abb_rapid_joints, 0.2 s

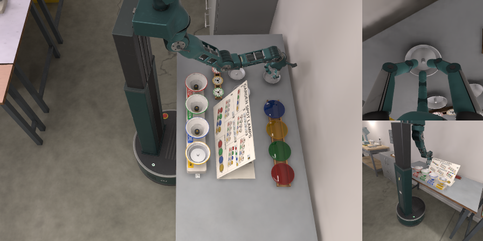R joints -24 37 55 18 -56 152, 583 256 49, 0 0 -100, -68 -73 0, 24, tips 0 -20 152, 17 10 152, -17 10 152. Torso joints 719. Base. Camera 326 -1017 1741, -11 46 -88, 98 18 -3
MoveAbsJ [-24.2,37.3,55.1,17.5,-55.9,151.9], vmax, fine, tool0;
g_MoveTo 23.6;
Set_thumb [0.0,-20.3,152.1];
Set_index [17.1,9.9,152.2];
Set_middle [-17.5,10.1,152.3];
Set_torso [719.2];
Set_base [0.0,0.0,0.0];

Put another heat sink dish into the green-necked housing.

MoveAbsJ [-24.2,37.3,54.1,17.8,-54.9,151.6], vmax, fine, tool0;
g_MoveTo 24.0;
Set_thumb [0.0,-20.5,152.1];
Set_index [17.6,9.8,152.4];
Set_middle [-17.9,10.0,152.4];
